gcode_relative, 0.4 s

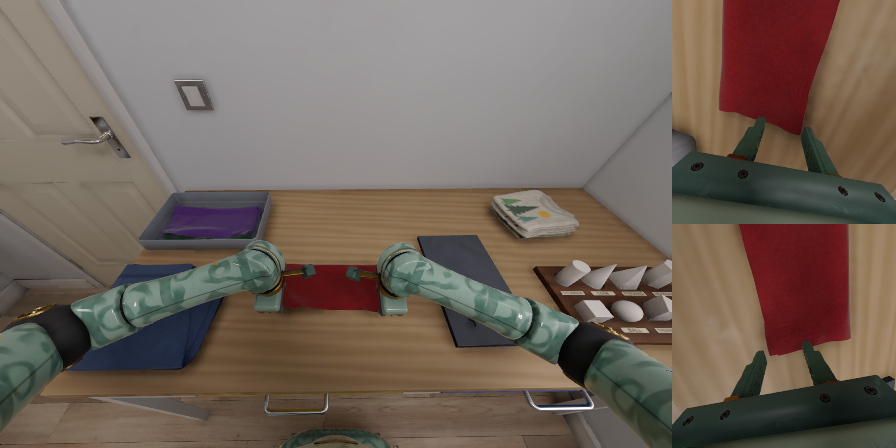R 418 -116 47, 22 2 -98, 98 1 22, 50. L 426 143 45, 22 2 -98, -98 0 -22, 50. Base. Head 0 46. Camera 146 0 598, 70 0 -72, 0 -100 0

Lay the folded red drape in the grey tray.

T1 G91 G1 X3.3 Y4.9 Z8.7 A-0.8 B7.3 C-0.4 S50.3
T2 G91 G1 X6.1 Y-8.9 Z9.3 A-0.9 B7.6 C-0.1 S50.3
